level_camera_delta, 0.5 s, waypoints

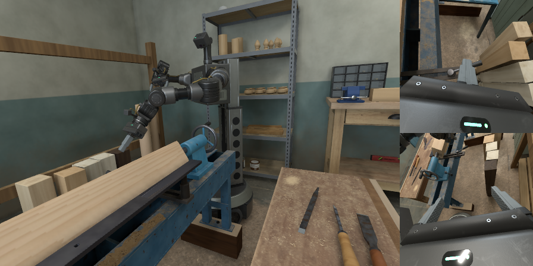R -304 14 1527, -5 61 -79, -98 13 17, 110. L -343 246 827, -49 71 -51, -72 0 70, 0. Camera 1082, -1 23 97, 100 6 0

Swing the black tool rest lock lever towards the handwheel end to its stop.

R500500500500500500500 L435567475500500500500
